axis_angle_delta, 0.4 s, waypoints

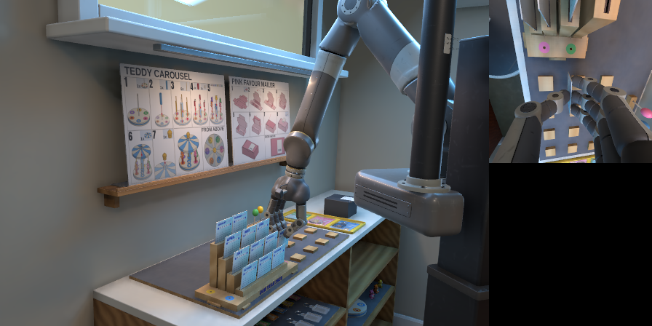R 465 201 92, 12 10 -99, 77 62 15, 0, tips 0 -12 175, 30 8 178, 0 9 177, -30 9 178. Base. Camera -671 697 478, 94 -30 -14, -30 -95 3

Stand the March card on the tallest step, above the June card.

position: -2.9 6.2 10.8; rotation: -0.99 -0.16 0.01 3.8; thumb: 0.0 0.6 -0.2; index: 0.0 -0.3 -0.1; middle: 0.0 -0.2 0.0; ring: 0.0 -0.4 -0.1
base: 0.0 0.0 0.0
